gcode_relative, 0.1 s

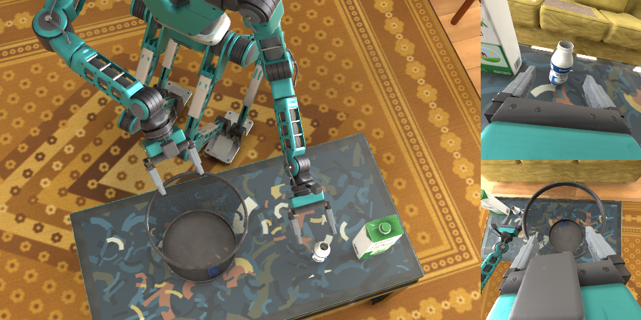R 484 245 793, 37 59 -72, 86 -51 2, 94. L 352 600 476, 68 66 -33, 70 -72 0, 94. Camera 914 582 2181, -36 -15 -92, -46 89 3

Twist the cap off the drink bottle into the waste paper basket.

T1 G91 G1 X-4.8 Y-6.2 Z6.7
T2 G91 G1 X-5.3 Y-5.0 Z9.6
